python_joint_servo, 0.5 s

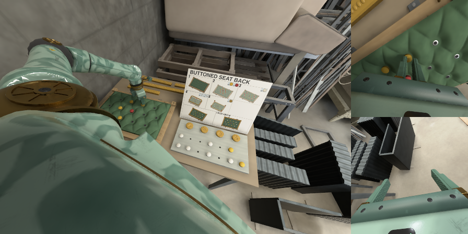R joints -30 18 4 45 19 32 21, 78 -500 656, 64 -37 -68, -65 -74 -20, 110. L joints 70 84 -104 87 106 -62 3, 324 563 921, 0 0 -100, -30 -95 0, 15. Torso joints 454. Base. Head 43 54. Camera 87 52 1481, 43 39 -81, 68 -73 0
right.servo_j([-0.521, 0.317, 0.073, 0.788, 0.338, 0.562, 0.375])
right.gripper.move(0.110)
left.servo_j([1.220, 1.460, -1.818, 1.521, 1.842, -1.086, 0.060])
left.gripper.move(0.015)
torso.move(0.454)
base.move(0.000, 0.000, 0.000)
head.move(0.747, 0.949)

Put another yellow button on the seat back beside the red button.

right.servo_j([-0.519, 0.318, 0.070, 0.783, 0.337, 0.566, 0.377])
left.servo_j([1.249, 1.381, -1.767, 1.805, 1.688, -1.235, 0.523])
left.gripper.move(0.043)
base.move(0.000, 0.000, 0.001)
